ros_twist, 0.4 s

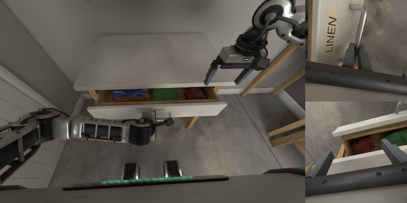R 400 -282 899, -1 1 -100, 0 100 1, 110. L 344 -24 706, 57 -25 -79, -81 0 -58, 10. Base. Head -3 54. Camera 113 -3 1187, 58 -3 -81, -5 -100 0

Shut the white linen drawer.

right_twist: {linear: {x: 0.002, y: -0.043, z: 0.011}, angular: {x: -0.03, y: -0.01, z: 0.02}}
right_gripper: {position: 0.110}
left_twist: {linear: {x: 0.073, y: -0.003, z: 0.000}, angular: {x: 0.01, y: -0.09, z: -0.02}}
left_gripper: {position: 0.000}
cmd_vel: {linear: {x: 0.000, y: 0.000}, angular: {z: 0.000}}
head: {pan: 0.00, tilt: 0.00}
